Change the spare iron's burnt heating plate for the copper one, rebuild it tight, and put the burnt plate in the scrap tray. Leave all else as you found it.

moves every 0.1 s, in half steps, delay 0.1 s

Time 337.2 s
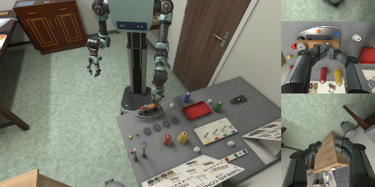C550 R408691463485591462588495453032t500475645i512524647m488524647e418674556 L529700403500600500590500543003t500511645i512491646m488490646e539660480

L501498502500390500500
L501498502500388500500
L501498502499386503500
L499498503499390503500
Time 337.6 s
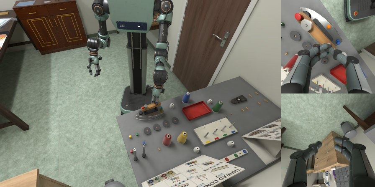C550 R408692463485591462588495453032t500475645i512524647m488524647e418674556 L529700403500600500529500596003t500511645i512491646m488490646e539660480

L501498502500390500500
L501498502500390500500
L501498502500388500500
L501500502500388500500
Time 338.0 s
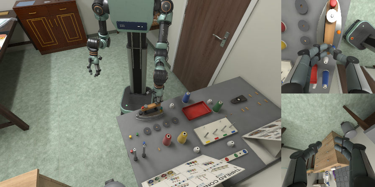C550 R408692463485591462588495453032t500475645i512524647m488524647e418674556 L529700403500600499448500586003t500511645i512491646m488490646e539660480

L501498502500390500500
L499498503498386501500
L499498503498388501500
L499498503501388502500
